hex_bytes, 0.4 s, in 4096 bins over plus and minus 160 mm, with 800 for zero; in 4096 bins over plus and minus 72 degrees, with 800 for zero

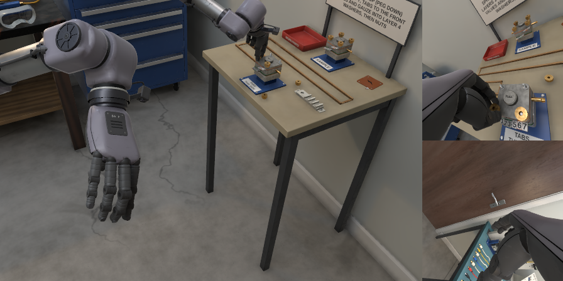R -158 506 438, -36 87 -34, 56 -10 -82, 96, tips 15 -12 123, 26 105 124, 5 106 125, -16 106 122, -40 102 103. L 185 694 1236, -1 100 0, -37 0 -93, 11, tips 15 -35 124, 22 -61 125, 5 -60 126, -11 -40 64, -27 -38 57. Base. Camera 797, 2 66 75, 100 -3 0

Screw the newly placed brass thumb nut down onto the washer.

8008008008008008000008008008008008008008008008008008008008008008007FB80C8057FD7FDD79FFF8077D57E380081E7F080081E7F07FF7FF7D87FF8007EC800800800
